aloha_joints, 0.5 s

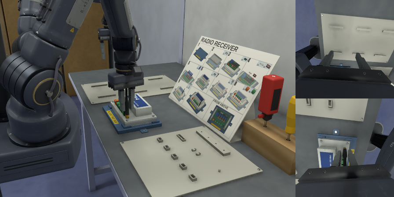R joints -29 36 3 120 -31 39 137, 340 -40 72, 0 0 -100, -98 -19 0, 22. L joints 17 11 6 108 -25 58 -89, 393 327 165, 0 0 -100, 100 -1 0, 72. Torso joints 522. Base. Camera 82 -869 443, 35 86 -37, 93 -37 0
[0.298, 0.200, 0.107, 1.891, -0.428, 1.021, -1.552, 0.65, -0.501, 0.623, 0.051, 2.096, -0.536, 0.685, 2.392, 0.20, 0.522, 0.000, 0.000, 0.000]

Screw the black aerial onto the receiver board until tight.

[0.298, 0.200, 0.107, 1.892, -0.428, 1.020, -1.552, 0.65, -0.390, 0.632, 0.186, 2.095, -0.643, 0.727, 1.870, 0.20, 0.522, 0.000, 0.000, 0.000]
